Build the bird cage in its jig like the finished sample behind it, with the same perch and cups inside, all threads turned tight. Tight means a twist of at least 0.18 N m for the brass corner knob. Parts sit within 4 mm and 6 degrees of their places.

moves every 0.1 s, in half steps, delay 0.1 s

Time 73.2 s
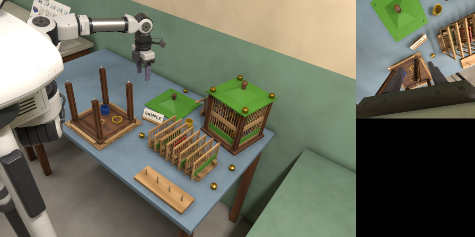C539 R478663518500600499547499412062e398599475

R596568489501574498500
R598566490501574498500
R598566490500574500500
R597566491500574500500
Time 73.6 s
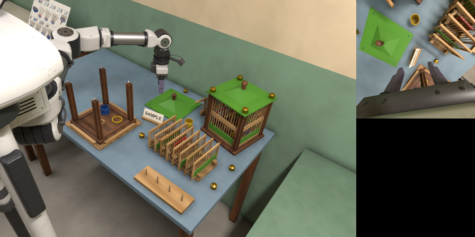C539 R497676516500600499498499400062e415609479

R596568489500574500500
R596568489501574498500
R595570491501572498500
R591572491501570498500
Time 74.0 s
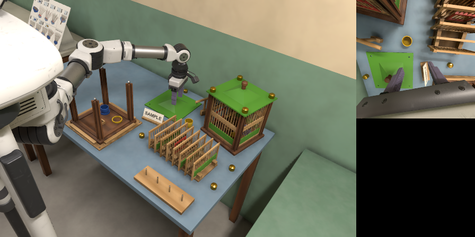C539 R516690514500600499449499414062e434619478

R574576491503558499500
R553576494503542499500
R529564498502522501500
R513546500500510500500
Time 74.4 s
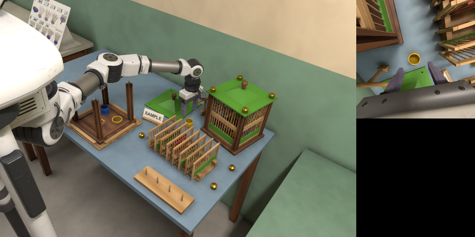C539 R528705513500600499425500433062e448629474

R502524501
R500508500
hold
R500500500
hold
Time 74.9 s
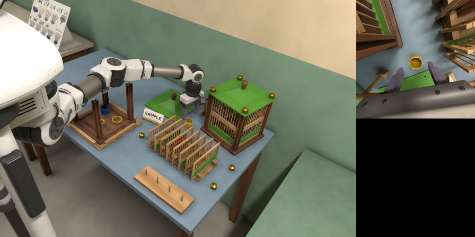C539 R528708513500600499425500434062e449630474

R500510500
R501526498
R501540498
R500546500
R497542501501500498500
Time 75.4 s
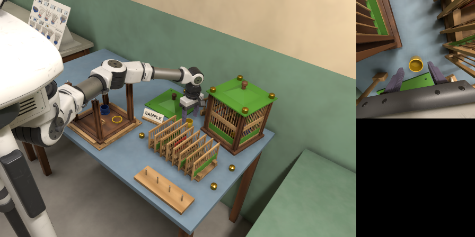C539 R528713512500600499425500434062e450634473

R498534499
R500520500
hold
hold
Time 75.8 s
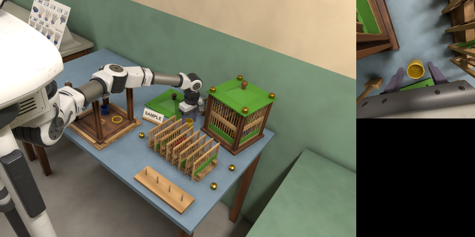C539 R528719512501600499425500434062e450637472

R500500500
R500500500500500500471
hold
R500500500
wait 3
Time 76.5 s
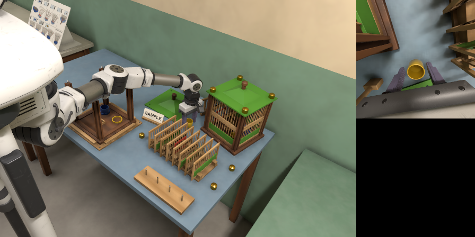C539 R528720512501600499425500434041e450637472

hold
hold
R500500500500500500493
R500500500500500500504
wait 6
R500472500
R500442500
R499408502
